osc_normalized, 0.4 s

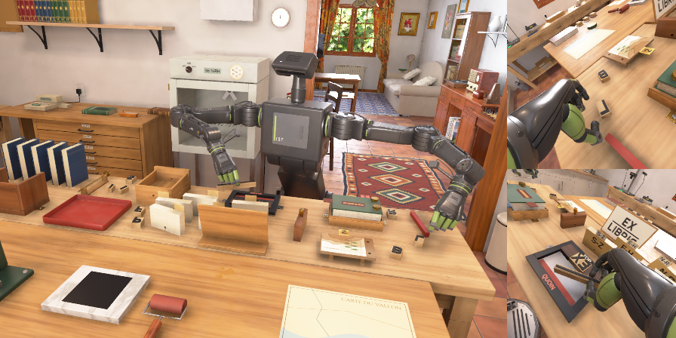R 424 -93 68, -14 30 -94, 76 65 9, 2, tips 18 34 107, 19 56 109, 6 45 63, -10 43 56, -22 41 51. L 413 591 58, 1 -29 -96, -99 13 -5, 31, tips 16 -15 107, 16 -78 108, 6 -44 74, -10 -40 66, -21 -39 60. Base. Camera 1603 494 643, -86 -38 -36, -41 91 3

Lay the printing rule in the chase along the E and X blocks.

[-0.069, 0.259, -0.083, -0.025, 0.045, -0.519, 1.00, 0.000, 0.000, 0.000, 0.000, 0.000, 0.000, 0.000, 0.000, 0.000, 0.000, 0.000, 0.000, 0.000, 0.000, 0.000, 0.000, 0.000, 0.000, 0.000, 0.000, 0.000, 0.35, 0.000, 0.000, 0.000, 0.000, 0.000, 0.000, 0.000, 0.000, 0.000, 0.000, 0.000, 0.000, 0.000, 0.000, 0.000, 0.000, 0.000, 0.000]
